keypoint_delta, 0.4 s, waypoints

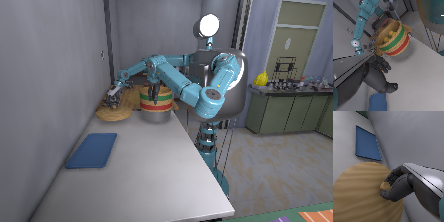R -351 374 1055, 0 100 0, -64 0 -77, 23, tips 15 27 125, 22 66 126, 4 65 125. L -59 256 827, 0 100 0, 32 0 -95, 45, tips 15 -17 124, 21 -77 126, 4 -77 125. Base. Camera 1274, 1 36 93, 100 -3 0

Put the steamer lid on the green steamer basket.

R514342505487501490511501509t502521494i499486496m500494498 L500500500499500505502500496t500500501i500500500m500500500
